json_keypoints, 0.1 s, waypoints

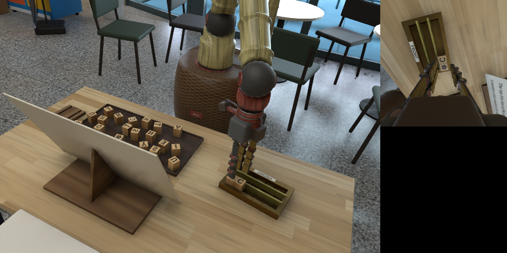R 629 304 84, 0 1 -100, 94 -35 0, 36. Base. Camera 1265 405 668, -75 -30 -59, -42 90 7
{"arm": {"points": [629.2, 302.9, 204.0, 602.9, 313.4, 84.1, 655.0, 294.2, 83.8]}, "base": [0.0, 0.0, 0.000]}

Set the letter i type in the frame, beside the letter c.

{"arm": {"points": [613.3, 230.8, 226.7, 599.8, 256.0, 106.8, 626.7, 205.5, 106.7]}, "base": [0.4, 0.9, 0.001]}
